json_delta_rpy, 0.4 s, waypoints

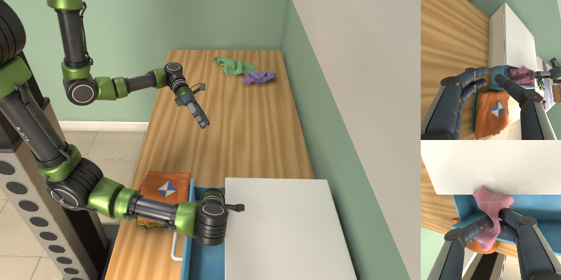R 489 -170 944, 0 39 -92, 0 -92 -39, 0, tips 0 -4 141, 12 8 145, -12 8 145. L 444 178 1012, 57 -53 -63, -6 -79 61, 13, tips 0 16 145, 12 -15 147, -12 -15 147. Base. Camera 508 -736 1765, -3 74 -67, 100 3 -1

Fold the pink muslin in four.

{"right": {"position": {"x": -0.9, "y": -10.5, "z": -6.1}, "rotation": {"roll": 2.8, "pitch": -0.3, "yaw": 0.0}, "thumb": {"thumb_x": 0.0, "thumb_y": 12.7, "thumb_z": -6.7}, "index": {"index_x": 0.0, "index_y": -14.6, "index_z": -7.0}, "middle": {"middle_x": 0.0, "middle_y": -14.1, "middle_z": -6.8}}, "left": {"position": {"x": 0.0, "y": 0.2, "z": 0.0}, "thumb": {"thumb_x": 0.0, "thumb_y": 0.4, "thumb_z": 0.0}, "index": {"index_x": 0.0, "index_y": 0.0, "index_z": -0.4}, "middle": {"middle_x": 0.0, "middle_y": 0.0, "middle_z": -0.4}}, "base": {"forward": 0.0, "left": -0.1, "turn_left": 0.0}}
